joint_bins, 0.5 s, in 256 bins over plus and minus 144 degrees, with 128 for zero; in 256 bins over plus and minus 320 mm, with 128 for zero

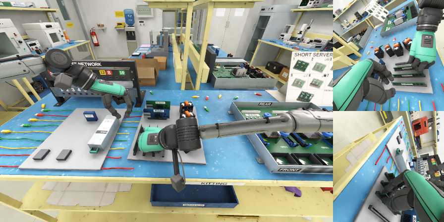R joints 102 35 -105 123 48 -44 11, 438 50 39, 48 -4 -87, 7 100 0, 0, tips 15 38 125, 24 53 126, 6 53 126, -10 40 65, -21 39 59. L joints 120 61 -108 102 126 -55 -33, 505 159 148, -7 -10 -99, -43 90 -6, 15, tips 15 -32 124, 24 -61 125, 7 -62 125, -10 -41 66, -21 -39 60. Torso joints 219. Base. Camera 159 0 431, 79 0 -62, 0 -100 0

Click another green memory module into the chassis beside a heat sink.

137 133 132 130 145 126 118 0 129 133 125 127 125 126 128 125 126 128 128 126 128 128 127 119 102 137 98 140 117 114 39 128 128 128 128 128 128 128 128 128 128 128 128 128 128 128 128 128 128 128
